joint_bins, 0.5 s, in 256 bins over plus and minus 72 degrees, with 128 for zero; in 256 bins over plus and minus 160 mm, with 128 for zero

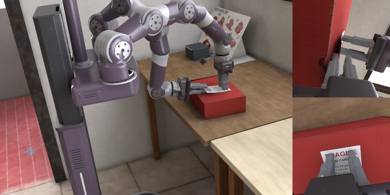R joints -25 69 8 56 -1 46 26, 544 38 92, 1 0 -100, 0 -100 0, 29. L joints -41 56 62 76 40 -91 99, 450 38 96, 99 -1 -17, 17 0 99, 13. Torso joints 778. Base. Camera -20 -1313 754, 14 89 -43, 97 -20 -11

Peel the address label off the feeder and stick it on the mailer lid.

128 128 128 128 128 128 128 80 131 126 132 132 119 122 130 34 128 128 128 128
